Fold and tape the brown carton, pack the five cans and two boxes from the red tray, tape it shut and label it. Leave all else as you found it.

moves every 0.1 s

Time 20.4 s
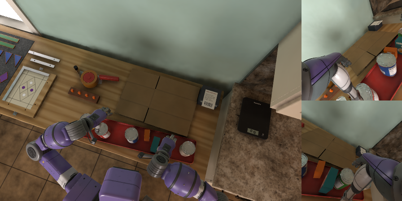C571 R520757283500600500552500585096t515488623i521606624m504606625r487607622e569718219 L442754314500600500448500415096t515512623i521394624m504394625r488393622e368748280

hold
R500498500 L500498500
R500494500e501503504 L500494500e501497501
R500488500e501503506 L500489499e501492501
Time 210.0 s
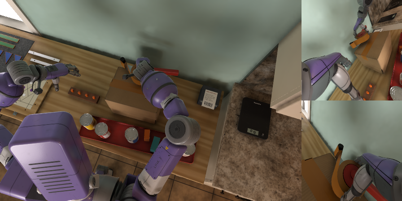C571 R491726371501600497493503600096t515492623i521608621m504606625r488601622e529661284 L406711352500600500426500433096t515512623i521394624m504394625r488393622e332696300

B499526498
Rr501492501 B500529498
B500531498
B500533498
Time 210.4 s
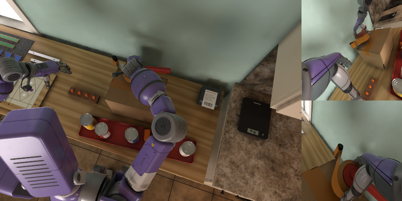C571 R479726374501600497494503600096t515490623i522609621m505606626r488601622e518661287 L393711356500600500425500433096t515512623i521394624m504394625r488393622e321696304

B500535498
L499499499 B500536498
B499537498
Rt497534501i497472505 B499539497
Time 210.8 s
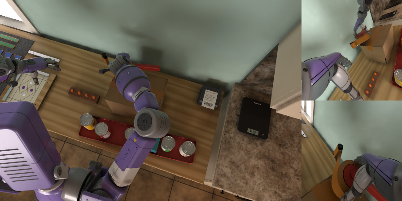C571 R465726378501600497495503600096t514492623i522608622m505606626r488601622e504661290 L379711360500600500425500434096t515512623i521394624m504394625r488393622e307696308

Rt498534501 B500540497
B500540497
B500541498
B500541497
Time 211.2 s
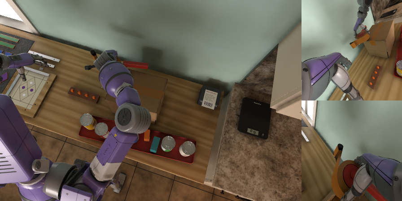C571 R450726382501600497496503600096t514490623i521608622m505605626r488600622e488661294 L364711365500600500424500434096t515512623i521394624m504394625r488393622e291696314

Rt499535501r501493501 L500500499 B500541497
B499540497
B499539498
B500538498
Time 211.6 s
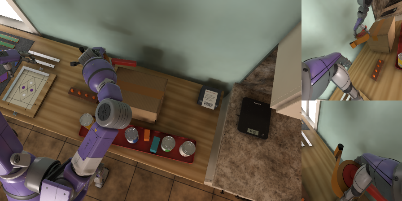C571 R434726386501600497496503600096t516489623i521608621m505606626r488600622e472661298 L348711370500600500424500435096t515512623i521394624m504394625r488393622e275696319

B500537498
B500537497
B499535497
B499533498
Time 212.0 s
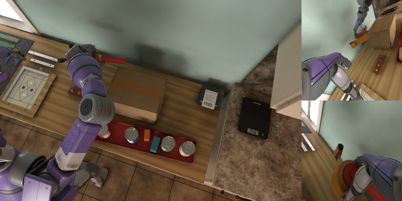C571 R421726390501600497497503600096t516491623i521608622m505605626r488600622e458661302 L335711375500600500423500436096t515512623i521394624m504394625r488393622e261696325

B500532498
B500529498
B500527498
B500524498
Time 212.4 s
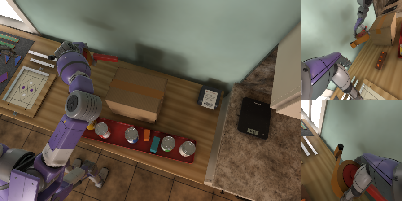C571 R410726394501600497498503600096t516489623i521608622m505605626r488600622e446661305 L324711379500600500423500436096t515512623i521394624m504394625r488393622e250696329

B500522499
B500518499
B500516499
B500513499
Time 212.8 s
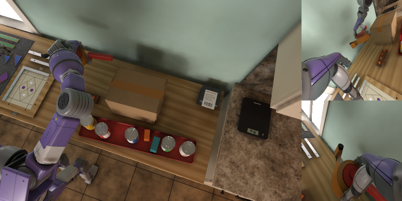C571 R404726396501600497498503600096t516489623i521608622m505605626r488600622e438661307 L317711381500600500423500436096t515512623i521394624m504394625r488393622e242696332

B499510499
B499506499
B500503500
hold
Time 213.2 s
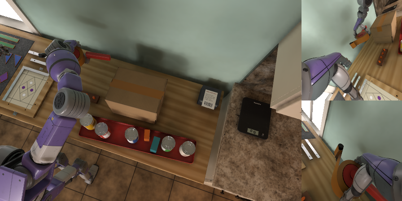C571 R402726396501600497498503600096t516489623i521608622m505605626r488600622e435661308 L315711381500600500423500436096t515512623i521394624m504394625r488393622e239696333

Rt496536501r502493501
hold
hold
R500522499e504513505
